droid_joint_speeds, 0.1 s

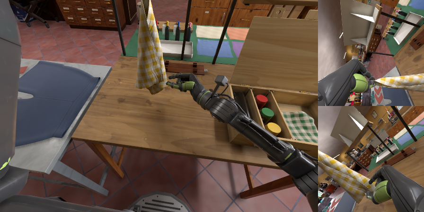R joints 42 35 -56 110 17 -24 123, 527 24 179, 15 98 -12, 99 -15 -1, 9, tips 15 30 124, 16 64 126, 6 43 75, -10 40 66, -21 39 60. L joints 137 -2 -118 58 85 -100 44, 562 107 452, -1 64 -77, -96 -21 -17, 0, tips 13 -40 125, 17 -52 126, 6 -45 63, -10 -43 56, -22 -42 51. Torso joints 369. Base. Head 8 50. Camera 99 9 533, 63 9 -77, 14 -99 0

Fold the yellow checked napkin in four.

[0.03, -0.17, -0.03, -0.14, -0.07, -0.01, -0.01, 0.90, 0.000, 0.000, 0.000, 0.000, 0.000, 0.000, 0.000, 0.000, 0.000, 0.000, 0.000, 0.000, 0.000, 0.000, 0.000, -0.01, 0.01, 0.00, 0.05, 0.00, 0.01, 0.04, 1.00, 0.000, 0.000, 0.000, 0.000, 0.000, 0.000, 0.000, 0.000, 0.000, 0.000, 0.000, 0.000, 0.000, 0.000, 0.000, 0.012, 0.000, 0.000, 0.00, 0.00, 0.00]
